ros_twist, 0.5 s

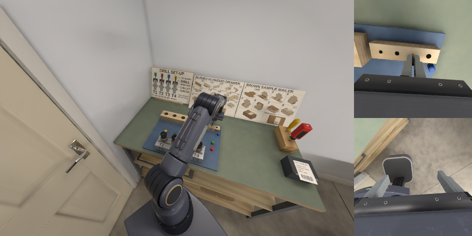R 391 -279 1197, 0 0 -100, 0 -100 0, 110. L 604 396 921, 0 0 -100, 58 -81 0, 5. Base. Head 54 45. Camera 22 66 1597, 42 57 -71, 80 -59 0

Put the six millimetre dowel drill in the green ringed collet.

right_twist: {linear: {x: 0.000, y: 0.000, z: 0.000}, angular: {x: 0.00, y: 0.00, z: 0.00}}
right_gripper: {position: 0.110}
left_twist: {linear: {x: -0.032, y: 0.008, z: 0.158}, angular: {x: 0.00, y: 0.00, z: 0.17}}
left_gripper: {position: 0.000}
cmd_vel: {linear: {x: 0.000, y: 0.000}, angular: {z: 0.000}}
head: {pan: 0.00, tilt: 0.00}
